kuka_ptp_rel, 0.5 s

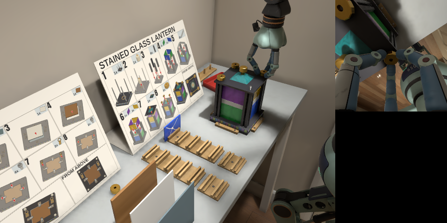R joints 18 -7 133 4 45 148, 273 -91 960, 0 0 -100, -98 -20 0, 21, tips 0 -18 146, 16 9 147, -16 9 146. Torso joints 216. Base. Camera 158 774 1396, 39 -71 -58, -89 -46 -3

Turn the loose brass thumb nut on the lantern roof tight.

PTP_REL {A1 0.16, A2 0.09, A3 -0.01, A4 0.24, A5 -0.17, A6 -14.15}
GRIP(31.9)
SET_thumb({thumb_x 0.0, thumb_y -18.7, thumb_z 6.6})
SET_index({index_x 20.1, index_y 11.3, index_z 8.8})
SET_middle({middle_x -20.4, middle_y 11.1, middle_z 8.9})
